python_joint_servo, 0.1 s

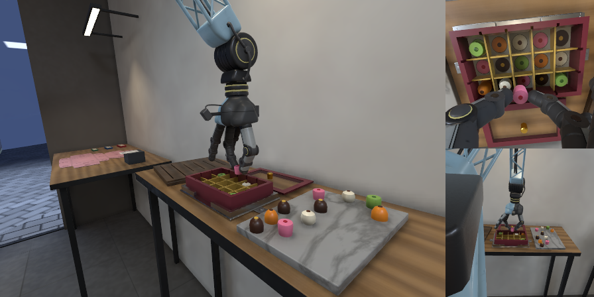R joints 43 39 21 105 -19 39 -87, 639 -292 82, 1 2 -100, 26 96 2, 21, tips 0 -22 176, 30 109 169, 0 22 178, -30 109 168. Torso joints 569. Camera 221 -690 232, 66 73 -18, 73 -68 -6
arm.servo_j([0.757, 0.684, 0.368, 1.841, -0.330, 0.683, -1.511])
arm.gripper.move(0.021)
arm.move_thumb(0.000, -0.022, 0.176)
arm.move_index(0.030, 0.109, 0.169)
arm.move_middle(0.000, 0.022, 0.178)
arm.move_ring(-0.030, 0.109, 0.168)
torso.move(0.569)

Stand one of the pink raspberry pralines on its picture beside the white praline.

arm.servo_j([0.750, 0.690, 0.371, 1.852, -0.333, 0.670, -1.513])
arm.gripper.move(0.006)
arm.move_thumb(0.000, -0.019, 0.175)
arm.move_middle(0.000, 0.016, 0.176)
